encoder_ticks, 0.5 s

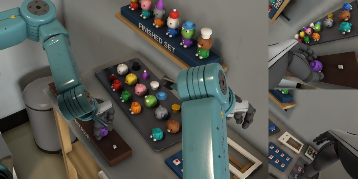R joints 95 54 -58 108 65 -91 46, 570 -274 250, 0 0 -100, 100 0 0, 96, tips 15 -12 123, 21 106 124, 4 106 125. L joints 103 9 -108 113 61 -103 140, 452 48 49, -1 2 -100, -81 -58 -1, 44, tips 15 -17 125, 24 -76 126, 6 -76 126. Torso joints 214. Base. Camera 120 -591 832, 43 61 -66, 82 -57 0
3130,2665,1383,3271,2790,1010,2571,96,15,-12,123,21,106,124,4,106,125,3220,2149,819,3328,2739,877,3646,44,15,-17,125,24,-76,126,6,-76,126,214,0,0,2048

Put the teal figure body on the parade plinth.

3128,2665,1382,3270,2788,1012,2571,96,15,-12,123,21,106,124,4,106,125,3215,2022,871,3025,2766,898,3522,44,15,-17,125,24,-76,126,6,-76,126,215,0,0,2048
